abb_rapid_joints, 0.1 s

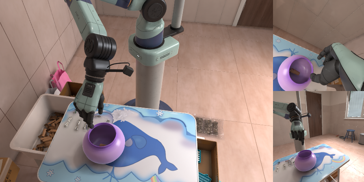R joints 20 66 82 103 -99 55 59, 506 321 211, 0 0 -100, 84 55 0, 30, tips 15 16 125, 15 78 126, 6 44 74, -10 40 66, -22 39 59. Camera 649 739 802, -40 -54 -74, -81 59 1
MoveAbsJ [19.8,65.7,82.3,102.5,-99.2,54.8,58.6], vmax, fine, tool0;
g_MoveTo 29.7;
Set_thumb [15.0,16.1,124.6];
Set_index [15.2,77.7,125.6];
Set_middle [6.4,43.9,73.9];
Set_ring [-9.8,40.1,66.1];
Set_little [-21.5,38.8,59.3];

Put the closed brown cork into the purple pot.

Stop;
